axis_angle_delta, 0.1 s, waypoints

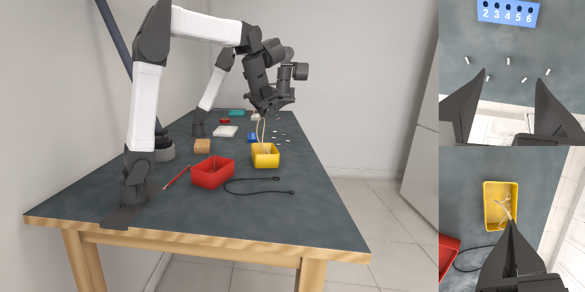R 363 6 1019, 26 26 -93, 85 38 35, 2. L 398 293 968, -4 -2 -100, 2 100 -2, 75. Camera 372 -773 1171, -18 93 -32, 98 18 -2

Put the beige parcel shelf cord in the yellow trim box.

right position: 0.7 -0.1 -9.6; rotation: -0.68 0.73 -0.02 13.9; gripper: 0.0
left position: 0.0 0.0 0.0
